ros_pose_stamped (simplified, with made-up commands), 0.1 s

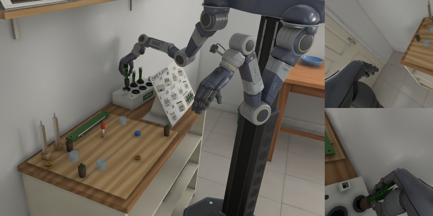R 254 -731 181, 0 0 -100, 88 -47 0, 11, tips 15 32 125, 25 56 126, 6 59 126, -10 41 61, -21 40 55. L 428 145 384, 0 0 -100, -100 0 0, 96, tips 15 12 123, 21 -106 124, 4 -106 125, -13 -107 122, -28 -104 102. Base. Camera 1129 804 835, -54 -71 -45, -81 58 5
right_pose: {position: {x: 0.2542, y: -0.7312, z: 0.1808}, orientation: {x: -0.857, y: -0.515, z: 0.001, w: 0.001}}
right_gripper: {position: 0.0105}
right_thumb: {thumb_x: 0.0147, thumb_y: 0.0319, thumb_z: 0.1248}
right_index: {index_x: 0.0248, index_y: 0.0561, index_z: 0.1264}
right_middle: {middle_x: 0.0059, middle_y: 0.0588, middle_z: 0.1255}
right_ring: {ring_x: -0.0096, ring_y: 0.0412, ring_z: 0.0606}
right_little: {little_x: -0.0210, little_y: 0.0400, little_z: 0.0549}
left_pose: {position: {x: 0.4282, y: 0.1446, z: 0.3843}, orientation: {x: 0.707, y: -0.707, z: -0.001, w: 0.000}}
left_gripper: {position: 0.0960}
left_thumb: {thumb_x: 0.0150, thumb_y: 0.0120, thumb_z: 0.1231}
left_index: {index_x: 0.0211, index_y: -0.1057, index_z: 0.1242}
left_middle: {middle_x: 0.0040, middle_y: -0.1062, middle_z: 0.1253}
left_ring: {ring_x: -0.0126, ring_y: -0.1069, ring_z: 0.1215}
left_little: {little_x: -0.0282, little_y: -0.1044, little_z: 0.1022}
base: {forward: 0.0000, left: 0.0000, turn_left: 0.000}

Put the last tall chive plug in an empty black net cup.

right_pose: {position: {x: 0.2548, y: -0.7311, z: 0.1770}, orientation: {x: -0.857, y: -0.515, z: 0.000, w: 0.000}}
right_gripper: {position: 0.0000}
right_thumb: {thumb_x: 0.0157, thumb_y: 0.0392, thumb_z: 0.1229}
right_index: {index_x: 0.0236, index_y: 0.0508, index_z: 0.1245}
right_middle: {middle_x: 0.0059, middle_y: 0.0565, middle_z: 0.1243}
right_ring: {ring_x: -0.0097, ring_y: 0.0412, ring_z: 0.0606}
right_little: {little_x: -0.0207, little_y: 0.0400, little_z: 0.0549}
left_pose: {position: {x: 0.4283, y: 0.1448, z: 0.3843}, orientation: {x: 0.707, y: -0.707, z: -0.001, w: 0.001}}
base: {forward: -0.0001, left: -0.0001, turn_left: 0.000}
